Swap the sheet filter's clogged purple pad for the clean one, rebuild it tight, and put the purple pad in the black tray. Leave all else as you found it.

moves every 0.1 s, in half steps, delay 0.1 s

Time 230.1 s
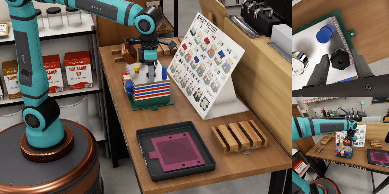C531 R496693601500600501512501401044

R497498503499358498500
R498498501499358498500
R497498500499358498500
R497496500499358498500
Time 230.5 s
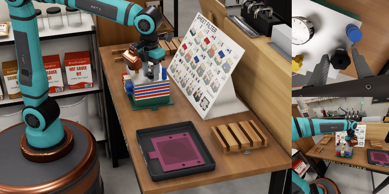C531 R496693601500600501580500440044

R497496500497358500500
R498496501497358500500
R497498503499356498500
R497498503500356500500
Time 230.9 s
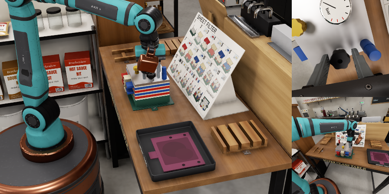C531 R496693601500600500599500517044

R496498501500358500500
R497496500500358500500
R497496500500358500500
R497496500502358499500
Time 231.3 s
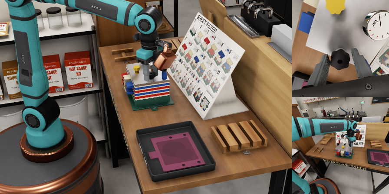C531 R496693601500600500555500583044

R498498501502358499500
R498498501500358497500
R498498501499358498500
R496496501499356498500
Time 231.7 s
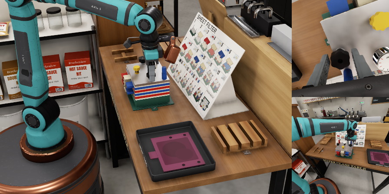C531 R496693601500600500477500597044

R497496500500356500500
R497498500500358500500
R498498501500358500500
R498498501500358500500
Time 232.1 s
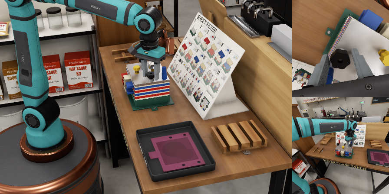C531 R496693601500600500413500550044

R497496503500358500500
R497496500500358500500
R497498500500358500500
R497498500500360500460
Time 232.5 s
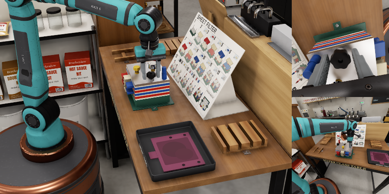C531 R496693601500600500404500471044

R498498501500394500460
R497498503500438500460
R497498503499474498490
R497498503499492498490
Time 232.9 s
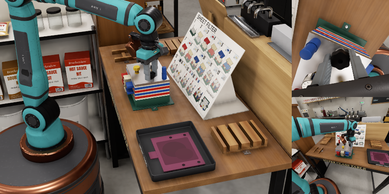C531 R496693601500600501440500420033

R497498503500498500490
hold
hold
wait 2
R497498503500546500500
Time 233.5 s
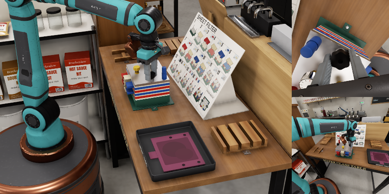C531 R496693601500600500444500417033

R497498503500592500500
R497498503500628500500
R497498503500640500500
R497498503500644500500
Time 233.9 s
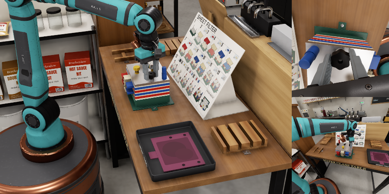C531 R496693601500600500412500453033

R497498503500644500500
R497498503500644500500
R497498503501644502500
R497498503501646502500
